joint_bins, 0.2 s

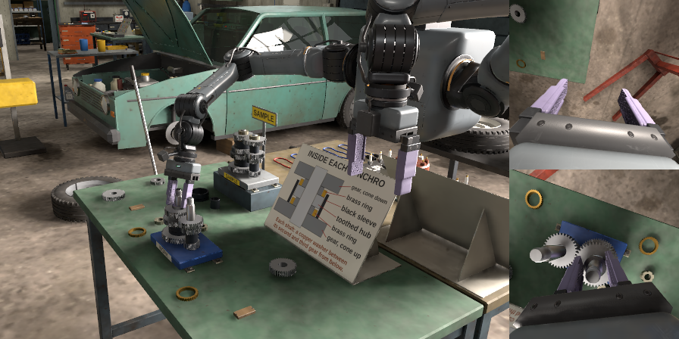R joints 82 65 -102 95 -51 -5 -91, 535 -369 143, 29 17 -94, 49 -87 -1, 41. L joints 144 40 -139 95 -78 38 131, 499 344 446, 0 0 -100, 0 100 0, 94. Torso joints 553. Base. Camera 1099 861 732, -53 -78 -34, -83 56 1

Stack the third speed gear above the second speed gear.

125 127 127 126 131 127 127 85 128 128 128 128 128 128 128 255 128 128 128 128
